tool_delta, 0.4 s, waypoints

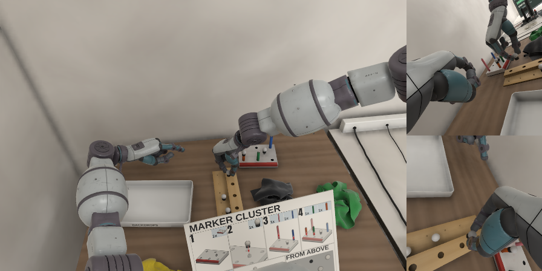R 42 836 733, 11 99 -9, -73 14 67, 4, tips 21 41 153, 24 74 154, 9 55 80. L -199 810 771, 42 87 26, -74 49 -46, 0, tips 44 -96 117, 40 -136 150, 8 -50 80. Base. Camera 931, -4 66 75, 100 6 0

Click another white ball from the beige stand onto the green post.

R386475472502499504496t501512497i502489497m500500500 L500500500t500500500i500500500m500500500 B500500500
